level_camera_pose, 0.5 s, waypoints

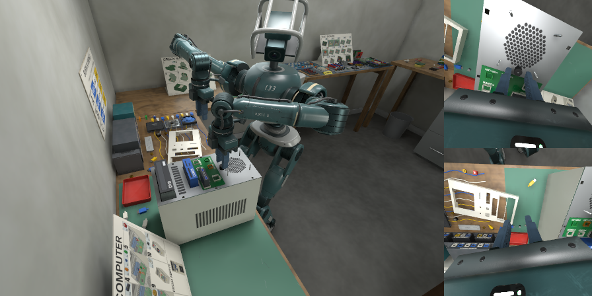R -73 432 790, 0 100 0, 59 0 -81, 31. L 10 486 563, 1 100 0, 48 0 -88, 29. Base. Camera 759, 1 60 80, 100 -2 0
R482608447500600500559500419031 L502622391501600500548500412029 B500500500

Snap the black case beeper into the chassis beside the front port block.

L502625391501600500548500412009
